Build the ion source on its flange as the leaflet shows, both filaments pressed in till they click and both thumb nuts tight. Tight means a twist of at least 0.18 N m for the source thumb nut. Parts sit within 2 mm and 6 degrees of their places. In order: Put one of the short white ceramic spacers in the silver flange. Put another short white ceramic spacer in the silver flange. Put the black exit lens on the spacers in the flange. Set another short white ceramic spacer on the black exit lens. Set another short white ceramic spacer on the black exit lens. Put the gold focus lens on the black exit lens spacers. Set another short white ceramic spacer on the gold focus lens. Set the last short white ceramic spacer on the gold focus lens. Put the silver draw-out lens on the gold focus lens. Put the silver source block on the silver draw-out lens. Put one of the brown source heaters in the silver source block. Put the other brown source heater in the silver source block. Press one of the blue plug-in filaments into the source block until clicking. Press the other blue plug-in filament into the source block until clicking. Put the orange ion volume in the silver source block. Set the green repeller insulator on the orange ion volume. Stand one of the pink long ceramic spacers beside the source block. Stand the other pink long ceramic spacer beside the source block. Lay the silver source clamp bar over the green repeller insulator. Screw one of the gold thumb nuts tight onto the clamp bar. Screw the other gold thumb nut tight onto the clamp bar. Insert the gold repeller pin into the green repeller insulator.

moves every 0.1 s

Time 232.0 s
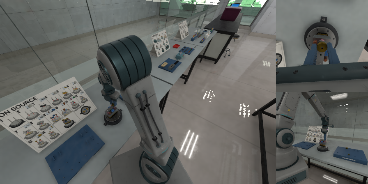C545 R458641359500600500585500447023e495527300

R501499500500558501500
R501499500500558501500
R501499500500557500500
R501499500500557500500e488503491
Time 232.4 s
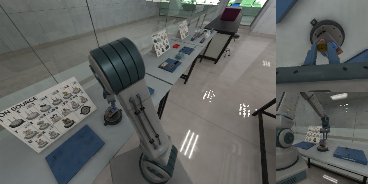C545 R458641359500600500527500404023e491528298

R501499500500549500500
R501499500500527500500
hold
R501499500500501500500
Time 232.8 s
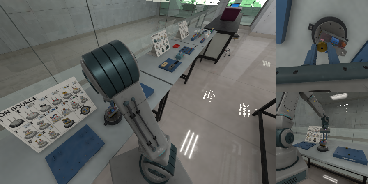C545 R458641359500600500482500402023e488528296

hold
hold
R501499500500499500515
R501499500500499500513
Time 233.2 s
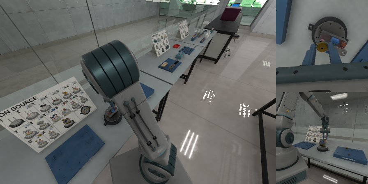C545 R458640359500600500482500402037e488528296

hold
hold
R499500499500492500500
R500499500500472500500
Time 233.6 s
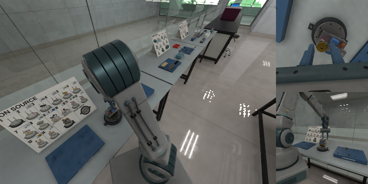C545 R458640359500600500491500400036e489528296

R500499500500454500500
R500499500500447500500
R500499500500446500500
R500499500500446499500
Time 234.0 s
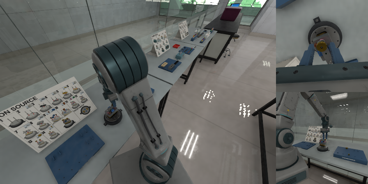C545 R458640359500600500563500422036e493527298

R500500500500447499500
R500500500500447500500
R500500500500446500500
R500500500500446500500
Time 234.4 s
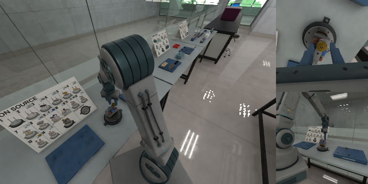C545 R458640359500600500599500489036e496527301

R500500500500446499500
R500499501500447499500
R500499500500447500500
R500500500500446500500
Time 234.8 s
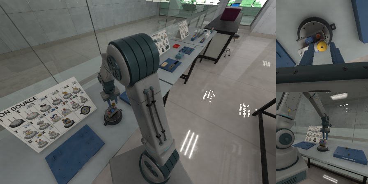C545 R458640359500600500578500562036e499527303

R501500500500446500500
R500500500500446499500
R500500500500446499500
R500500500500447500500
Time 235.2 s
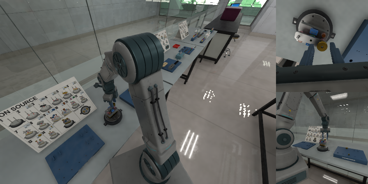C545 R458640359500600500520500598036e501527305

R500500500500447500500
R500501500501446500500
R500501500501446500500e503500503
R500501500500447499500
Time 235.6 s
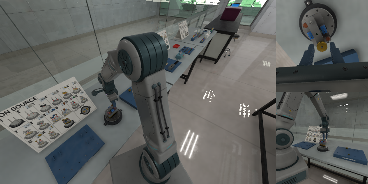C545 R458640359500600500437500578036e504527307

R500501500500447499500
R500501500500446500500
R501501500500454500500
R501501500500474500500
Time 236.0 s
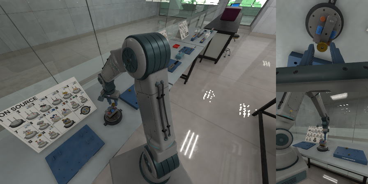C545 R458641359500600500402500520036e506527310

R500500500
hold
R500500500500501500479
R500500500
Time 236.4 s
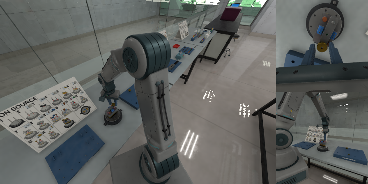C545 R458641359500600500402500518031e506527310

hold
hold
R500500500500509500500
R500500500500530500500
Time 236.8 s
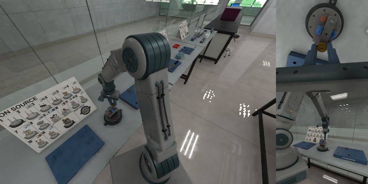C545 R458641359500600500404500528023e506527310

R500500500500548500500
R500500500500556500500
R501500500500557501500
R501500500500558501500
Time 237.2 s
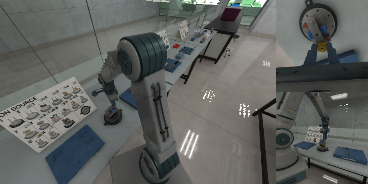C545 R458641359500600500444500583023e504527307

R501500500500558500500
R501500500500557500500
R501500500500557500500
R501500500500557501500
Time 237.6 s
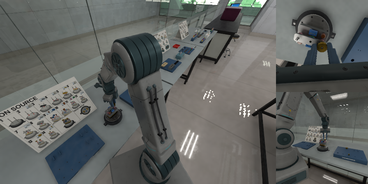C545 R458641359500600500535500594023e501527305

R501500500500557501500
R501500500500557501500
R501500500499558500500
R501500500499558501500
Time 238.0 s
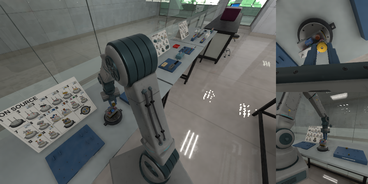C545 R458641359500600500588500547023e498527303

R501500500500557501500
R501500500500557501500
R501500500500558501500
R501499500500558501500e489502492
